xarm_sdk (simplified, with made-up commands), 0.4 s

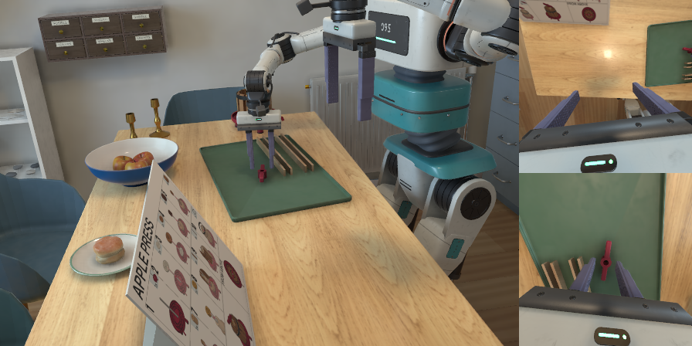R 461 -172 51, 0 0 -100, 94 -34 0, 48. L 420 320 356, 0 0 -100, 0 -100 0, 128. Base. Camera 863 1198 640, -25 -88 -40, -95 30 -6
right.set_servo_cartesian([460.8, -172.0, 50.9, 180.0, 0.0, 70.0])
right.set_gripper_position(321)
left.set_servo_cartesian([419.8, 319.7, 355.8, 180.0, 0.0, 0.1])
left.set_gripper_position(850)
base.move(0.0, 0.0, 0.0)

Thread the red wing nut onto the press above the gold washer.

right.set_servo_cartesian([461.4, -172.6, 31.6, 180.0, 0.0, 70.0])
left.set_servo_cartesian([419.7, 319.5, 355.7, 179.9, 0.0, 0.1])
base.move(-0.1, 0.0, 0.0)
